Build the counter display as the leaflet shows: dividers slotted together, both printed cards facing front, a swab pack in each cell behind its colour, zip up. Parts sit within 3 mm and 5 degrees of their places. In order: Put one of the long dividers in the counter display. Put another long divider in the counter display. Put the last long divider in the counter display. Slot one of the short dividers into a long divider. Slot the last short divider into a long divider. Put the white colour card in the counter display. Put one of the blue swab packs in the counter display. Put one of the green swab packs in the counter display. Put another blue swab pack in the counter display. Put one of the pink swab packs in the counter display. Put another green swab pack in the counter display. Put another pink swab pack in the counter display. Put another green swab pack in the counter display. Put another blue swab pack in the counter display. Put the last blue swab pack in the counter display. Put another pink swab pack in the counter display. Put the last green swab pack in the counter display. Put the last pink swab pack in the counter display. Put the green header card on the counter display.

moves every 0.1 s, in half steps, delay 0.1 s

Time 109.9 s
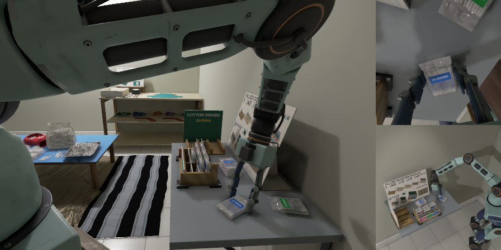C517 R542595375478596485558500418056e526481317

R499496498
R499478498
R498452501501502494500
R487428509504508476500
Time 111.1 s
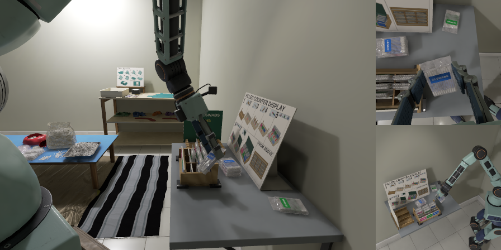C517 R518560389553585496527478406056e487436329

R438492559528514437500
R447514558533510436500
R455528553534508438500
R472538537529504448500
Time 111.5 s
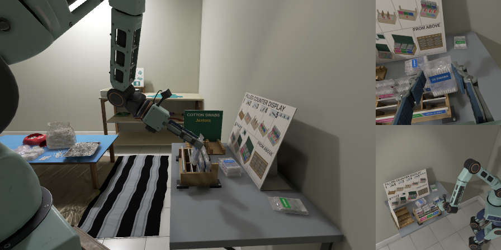C517 R504560403590544505509493401056e466453362

R484538520522500460500e455604574
R494524506512500478500
R500510500
hold
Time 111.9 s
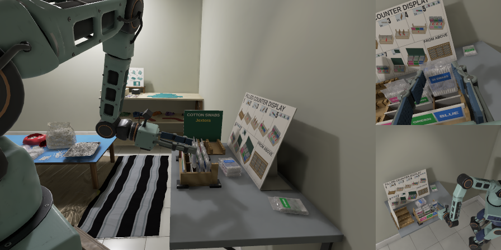C517 R502565406596526508508501400056e460467372

R501502497500500500500
hold
hold
R504516500
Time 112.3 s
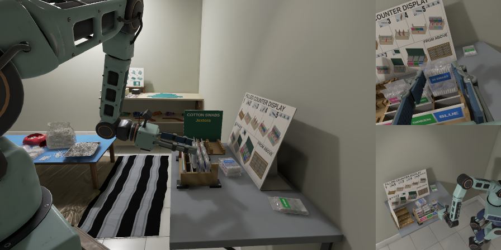C517 R502565406596526508508501400056e460467372

R506534501499500503500
R504546502
R501550502
R499550503
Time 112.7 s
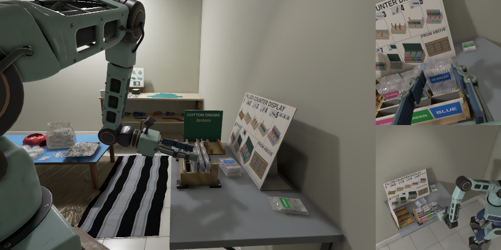C517 R503574406596527508508501400056e460475375

R499542503
R500522500
R500506500
hold
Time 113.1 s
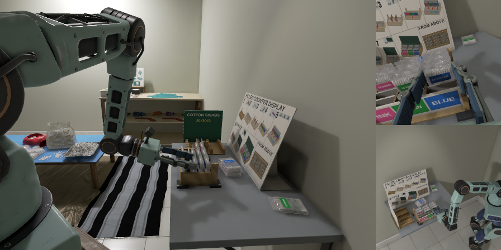C517 R503580407596526508508501400056e459480377

hold
R500500500500500500503
hold
R500496500
R500490500
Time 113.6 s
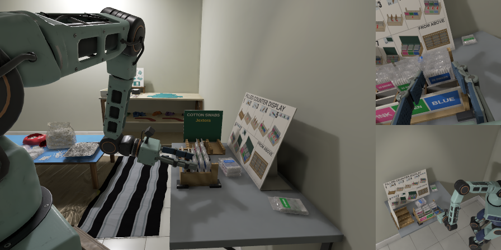C517 R503580407596527508508501400059e459479377

R488482500
R467476497e492484495
R461474499513504506500
R475474502539514516500
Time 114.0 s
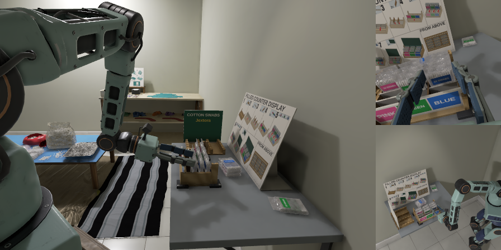C517 R499576406596527509508503400059e458475375

R490474506556520524500
R498476508562524526500
R502474511566528529513e537450469
R507474515563530528500e540452467
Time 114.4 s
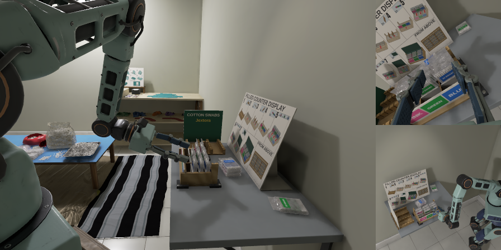C517 R496571408592538508492539408059e461467371

R511474514561532528500e537456465
R513476516561534528500
R515478516559536529500
R518478517559538529500
